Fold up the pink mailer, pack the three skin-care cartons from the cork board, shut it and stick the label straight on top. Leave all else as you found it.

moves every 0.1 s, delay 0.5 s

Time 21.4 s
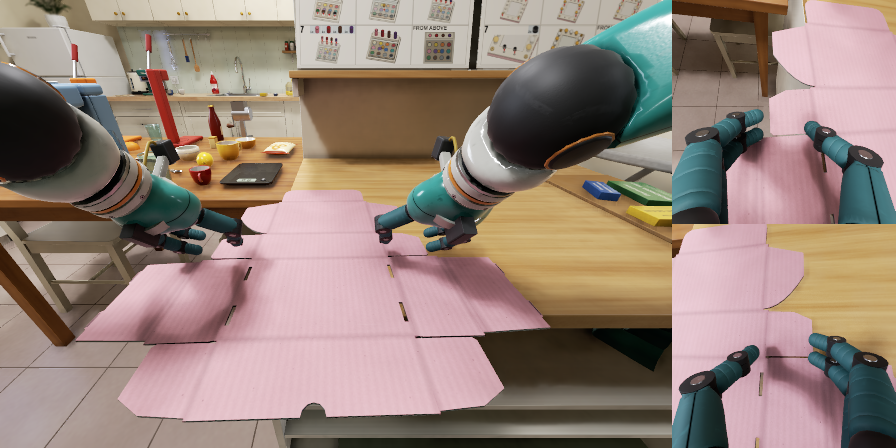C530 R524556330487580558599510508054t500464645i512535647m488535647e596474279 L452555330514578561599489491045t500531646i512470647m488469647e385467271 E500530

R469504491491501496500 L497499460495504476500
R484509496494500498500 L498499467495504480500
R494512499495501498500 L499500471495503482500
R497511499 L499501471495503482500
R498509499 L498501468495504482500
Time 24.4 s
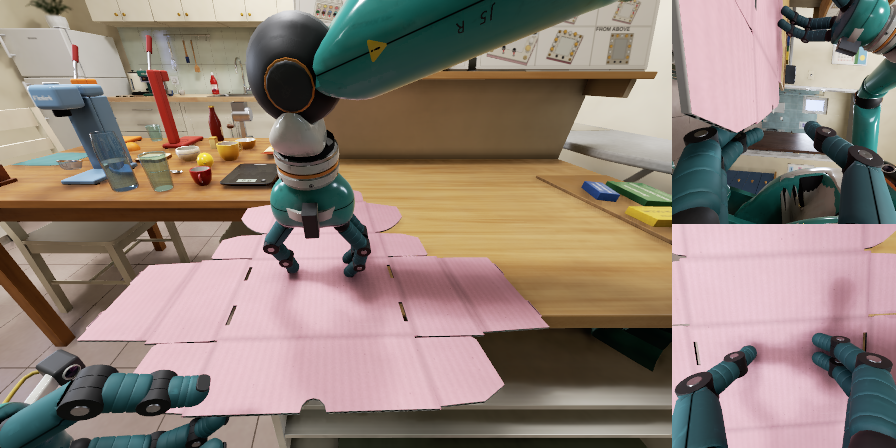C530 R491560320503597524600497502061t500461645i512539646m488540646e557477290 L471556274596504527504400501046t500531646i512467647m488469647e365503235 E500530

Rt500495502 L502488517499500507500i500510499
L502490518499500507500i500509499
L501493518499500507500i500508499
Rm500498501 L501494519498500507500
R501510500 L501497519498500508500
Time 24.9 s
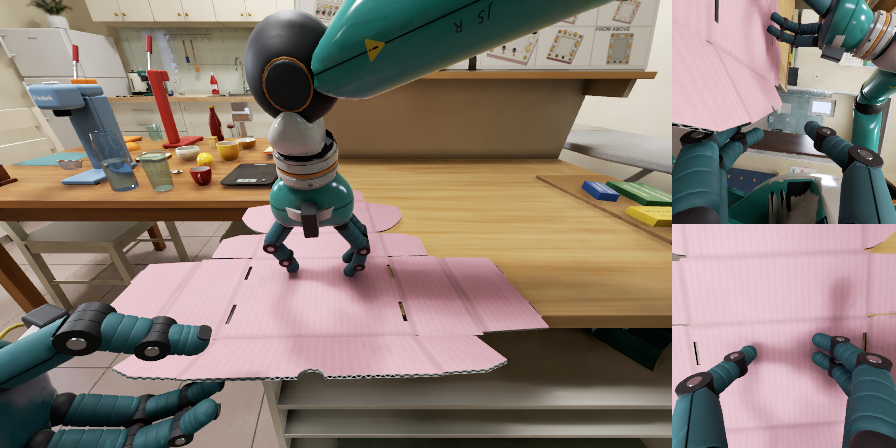C530 R491560320503597524600496501061t500461645i512539646m488539646e557477290 L471547278596512527512401504047t500531646i512465647m488469647e363494236 E500530

L502499519498500509500i500503500
L502501519498500511500i500501500
Rt500494500 L503503519497500512500i500499500e513474526
L503506518497500513500i500497501
L503508518497500514500i500495501
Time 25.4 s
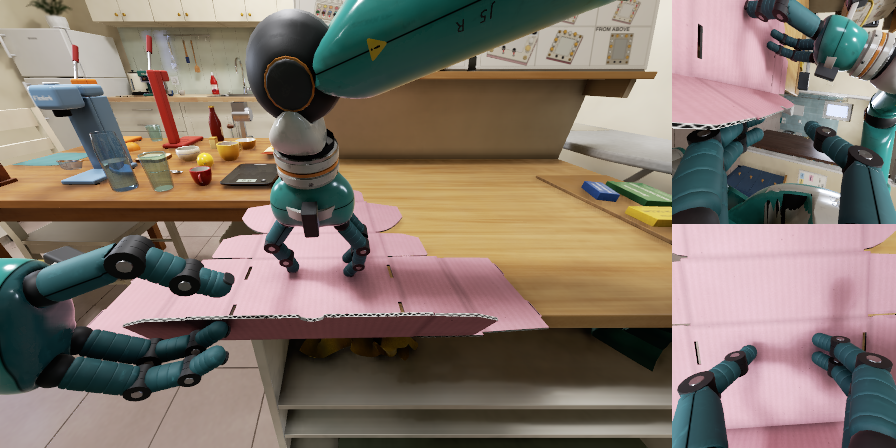C530 R491560320503597524600497501061t500461646i512539646m488539647e557477290 L472543285593524526523403507044t500531646i512472646m488469647e364485242 E500530

Rm500499500 L502510516496500514500i500494502
L501510514496500512500i500492502
L500508510498500508500i500491502
Li500490502
Li500489502
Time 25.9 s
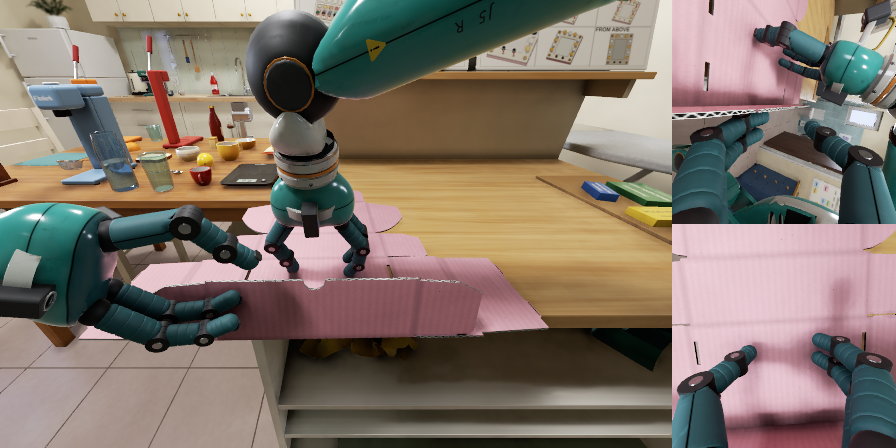C530 R491560320503597524600497501062t500460646i512539646m488539647e557477290 L474543294586544524542410512041t500531646i512476645m488469647e369474253 E500530

Li500488502
Li500488501
Li500489501
Li500489501
hold
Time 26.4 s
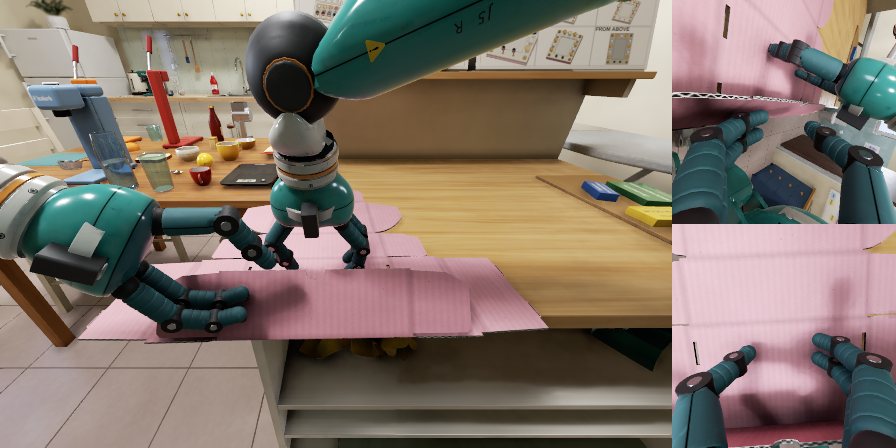C530 R491560320503597524600497501062t500460645i512539646m488539646e557477290 L475546298578558522556419516042t500531646i512475646m488469647e376465262 E500530

L498498502
Rm500500501 L495485498i500491501
L490473498
Rt500494501 L482467504i500497500
L474472514501499500500i500501500
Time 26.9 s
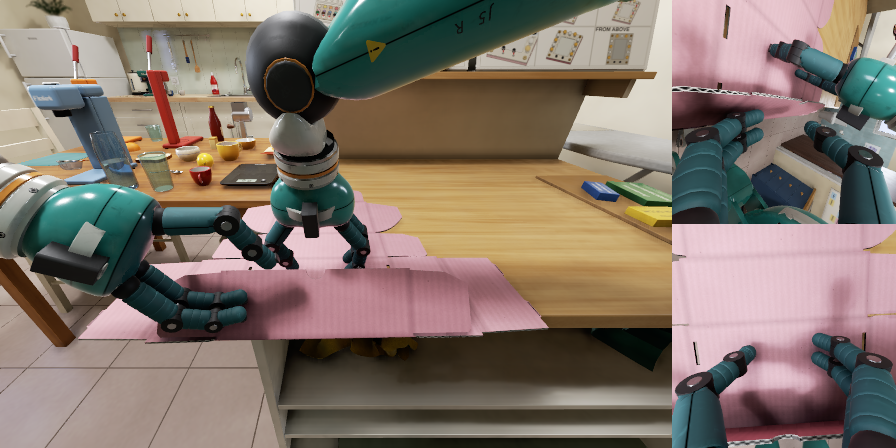C530 R491560320503597524600497501062t500460645i512539646m488539646e557477290 L475546298578558522556419516045t500531646i512470646m488469647e376465262 E500530

L468485524503496498500i500503500
L464498531505493495500i500506500
L462503533506491493500i500507499
L463503534506491493500
L464503534506491493500
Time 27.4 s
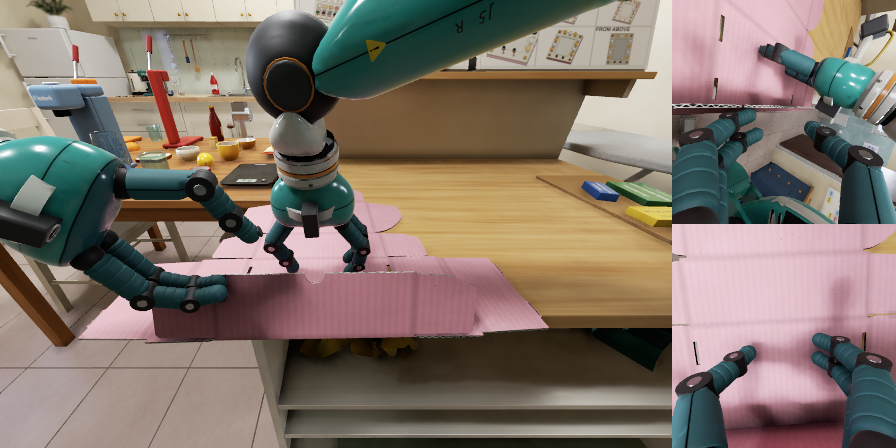C530 R491560320503597524600497501062t500460645i512539646m488539646e557477290 L471536298578558522556419516049t500531646i512461647m488469647e376452259 E500530

Rm500500501 L467505536507491492500
L472508539507491492500
L481512542507492492500
L489516545507492491500
L495519546506492491500
